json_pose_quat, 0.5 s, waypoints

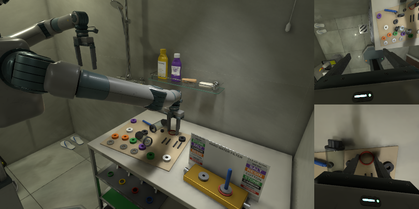R 742 -368 22, 0 0 -100, -12 -99 0, 58. L 490 103 445, 0 0 -100, 0 -100 0, 128. Base. Camera -158 -860 678, 75 52 -41, 57 -82 1
{"right": {"position": [0.742, -0.368, 0.022], "rotation": [0.000, -0.998, 0.061, 0.001], "gripper": 0.058}, "left": {"position": [0.490, 0.103, 0.445], "rotation": [0.001, -1.000, 0.000, 0.001], "gripper": 0.128}, "base": [0.000, 0.000, 0.000]}

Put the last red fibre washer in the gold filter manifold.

{"right": {"position": [0.708, -0.408, 0.122], "rotation": [0.000, -0.998, 0.068, 0.000], "gripper": 0.052}, "left": {"position": [0.490, 0.104, 0.445], "rotation": [0.001, -1.000, 0.000, 0.000]}}
